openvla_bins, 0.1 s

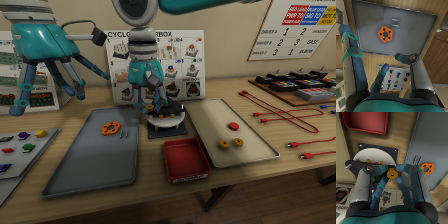R -52 -17 320, -1 78 62, -89 -29 36, 29, tips 0 -21 123, 21 0 123, 0 21 123, -21 0 123. L -215 -44 259, 0 79 61, 88 29 -37, 22, tips 0 18 123, 92 0 112, 0 -18 123, -91 0 113. Base. Head -10 38. Camera 285, 0 -79 -62

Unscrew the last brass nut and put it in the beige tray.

128 128 128 128 161 154 58 128 128 128 128 128 128 128 128 128 128 128 128 128 128 128 128 128 128 44 128 128 128 128 128 128 128 128 128 128 128 128 128 128 128 128 128
